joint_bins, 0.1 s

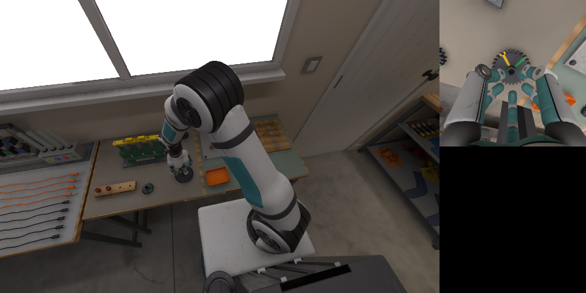R joints -37 35 115 0 30 157, 436 283 71, 0 0 -100, -50 -87 0, 36, tips 0 -26 146, 25 -8 146, 15 21 147, -16 21 147, -25 -8 147. Torso joints 772. Base. Head -12 56. Camera 11 175 854, 55 -12 -83, -21 -98 0

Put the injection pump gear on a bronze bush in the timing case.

128 128 128 128 128 128 59 128 128 128 128 128 128 128 128 128 128 128 128 128 128 128 128 128 128 128 128 128
